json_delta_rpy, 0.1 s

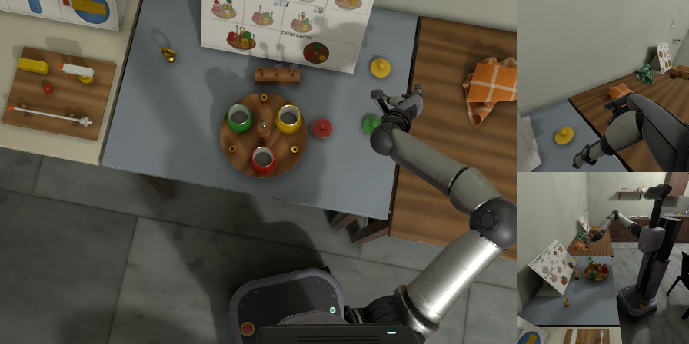R 577 -345 162, 69 2 -73, 3 -100 0, 60, tips 13 -11 103, 13 88 104, 5 37 63, -8 34 55. Base. Camera 210 71 1411, 19 -4 -98, -21 -98 0

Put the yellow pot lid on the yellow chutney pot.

{"arm": {"position": {"x": 6.6, "y": -1.3, "z": -5.0}, "grip": 0.63, "thumb": {"thumb_x": 0.1, "thumb_y": 10.3, "thumb_z": 0.4}, "index": {"index_x": -0.8, "index_y": -7.8, "index_z": 0.9}}}
